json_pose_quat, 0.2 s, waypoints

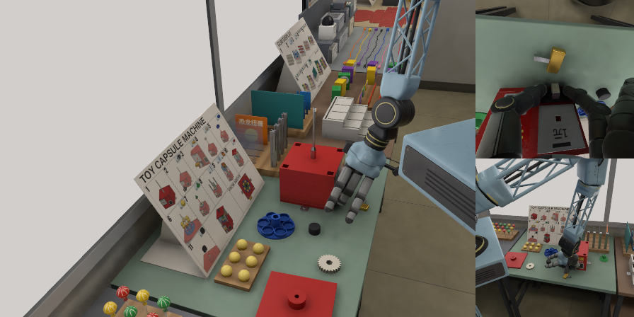R 523 110 36, 15 36 -92, -77 63 12, 30, tips 0 -28 176, 30 124 158, 0 26 178, -30 123 158. Camera -342 672 785, 82 -24 -52, -32 -94 -7
{"arm": {"position": [0.523, 0.110, 0.036], "rotation": [0.143, -0.408, 0.891, 0.135], "gripper": 0.030, "thumb": [0.000, -0.028, 0.176], "index": [0.030, 0.124, 0.158], "middle": [0.000, 0.026, 0.178], "ring": [-0.030, 0.123, 0.158]}}

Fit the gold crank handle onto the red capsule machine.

{"arm": {"position": [0.520, 0.108, 0.036], "thumb": [0.000, -0.027, 0.176], "index": [0.030, 0.125, 0.156], "ring": [-0.030, 0.124, 0.157]}}
